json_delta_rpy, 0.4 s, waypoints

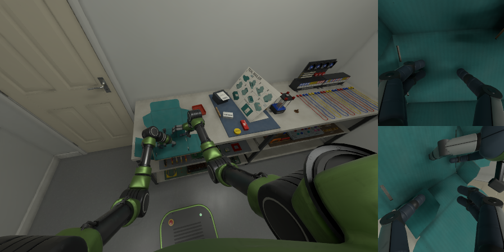R 644 -42 73, 16 73 -66, 2 67 74, 63, tips 0 -40 145, 12 40 147, -12 39 147. L 584 47 21, 17 0 -98, -15 -99 -3, 61, tips 0 40 145, 12 -38 146, -12 -38 146. Base. Head -12 52. Camera 102 -15 844, 60 -13 -79, -21 -98 0

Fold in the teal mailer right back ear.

{"right": {"position": {"x": 2.9, "y": -6.5, "z": 3.3}, "rotation": {"roll": 0.2, "pitch": 0.0, "yaw": -0.1}, "grip": 0.49, "thumb": {"thumb_x": 0.0, "thumb_y": 1.4, "thumb_z": 0.8}, "index": {"index_x": 0.0, "index_y": 0.4, "index_z": 0.1}, "middle": {"middle_x": 0.0, "middle_y": 0.4, "middle_z": 0.0}}, "left": {"position": {"x": -0.3, "y": 0.6, "z": -15.1}, "rotation": {"roll": 0.7, "pitch": -0.1, "yaw": 0.1}, "grip": 0.56, "thumb": {"thumb_x": 0.0, "thumb_y": 7.0, "thumb_z": 2.0}, "index": {"index_x": 0.0, "index_y": 0.4, "index_z": 0.1}, "middle": {"middle_x": 0.0, "middle_y": -5.1, "middle_z": 2.0}}, "base": {"forward": 0.0, "left": -0.1, "turn_left": 0.0}, "head": {"pan": 0.1, "tilt": 0.0}}
